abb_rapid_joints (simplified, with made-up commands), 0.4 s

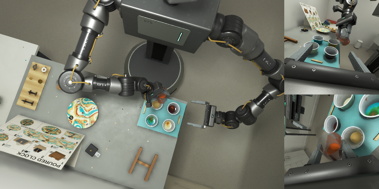R joints 79 12 -106 119 -34 -25 -38, 350 98 150, -1 66 -75, 61 -59 -53, 56. L joints 18 68 -50 103 -26 47 -146, 391 269 157, 10 -99 -14, -99 -10 0, 110. Torso joints 856. Base. Camera 529 22 1344, -13 -3 -99, -29 96 1
T_ROB_R: MoveAbsJ [79.0,11.8,-106.4,119.3,-34.5,-24.7,-37.8], v10, fine, tool0;
T_ROB_R: g_MoveTo 55.7;
T_ROB_L: MoveAbsJ [18.3,67.8,-49.6,102.6,-26.1,47.5,-145.8], v10, fine, tool0;
T_ROB_L: g_MoveTo 110.0;
Set_torso [856.2];
Set_base [0.0,0.0,0.0];

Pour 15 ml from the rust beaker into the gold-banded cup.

T_ROB_R: MoveAbsJ [78.5,15.4,-104.5,112.6,-36.1,-3.4,-32.6], v80, fine, tool0;
T_ROB_R: g_MoveTo 50.9;
T_ROB_L: MoveAbsJ [18.3,67.8,-49.7,102.5,-26.1,47.6,-145.8], v10, fine, tool0;
